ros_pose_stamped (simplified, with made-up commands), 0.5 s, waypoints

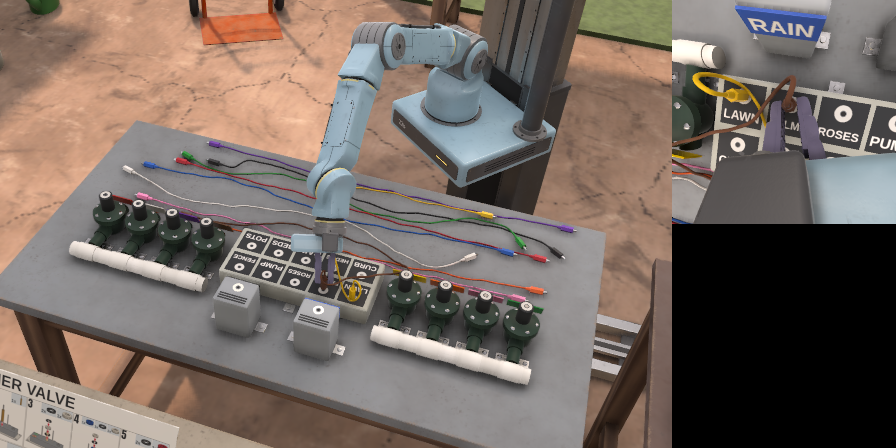R 691 398 80, 34 53 -78, 87 -50 4, 13. Base. Camera 1264 1303 1268, -39 -60 -69, -85 52 3
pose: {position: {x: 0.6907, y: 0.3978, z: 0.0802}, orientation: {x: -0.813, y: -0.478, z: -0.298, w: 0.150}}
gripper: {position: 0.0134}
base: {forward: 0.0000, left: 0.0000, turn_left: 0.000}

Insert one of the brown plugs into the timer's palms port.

pose: {position: {x: 0.6907, y: 0.3978, z: 0.0669}, orientation: {x: -0.813, y: -0.477, z: -0.298, w: 0.150}}
gripper: {position: 0.0000}
